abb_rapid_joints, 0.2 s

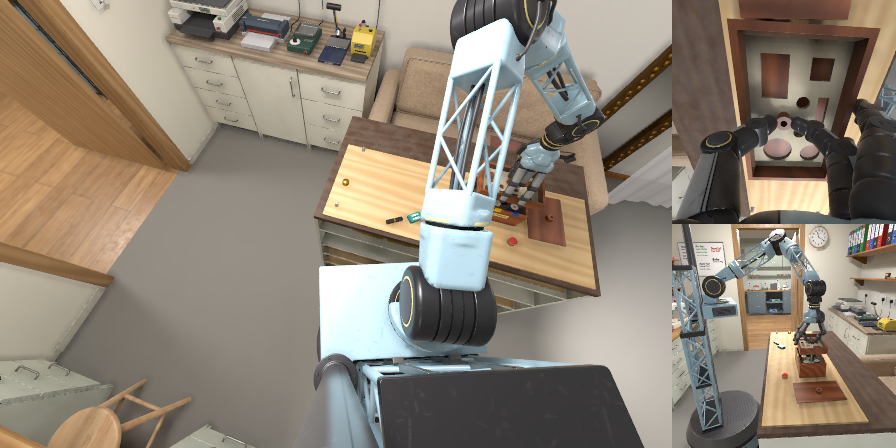R joints 8 56 -55 104 57 53 111, 520 -475 184, -1 0 -100, -94 34 1, 16, tips 0 -21 175, 30 96 176, 0 19 178, -30 96 176. Torso joints 662. Camera 1 200 952, 43 -2 -90, -5 -100 0
MoveAbsJ [7.8,56.3,-54.5,103.5,57.1,53.2,111.2], vmax, fine, tool0;
g_MoveTo 16.4;
Set_thumb [0.0,-21.1,175.5];
Set_index [30.3,95.7,175.9];
Set_middle [0.0,18.7,177.9];
Set_ring [-30.3,95.9,175.9];
Set_torso [662.5];

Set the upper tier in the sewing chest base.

MoveAbsJ [8.2,57.0,-53.8,103.5,57.8,52.5,110.9], vmax, fine, tool0;
g_MoveTo 1.5;
Set_thumb [0.0,-10.0,171.4];
Set_index [30.3,94.4,176.5];
Set_middle [0.0,0.9,170.7];
Set_ring [-30.3,94.2,176.7];
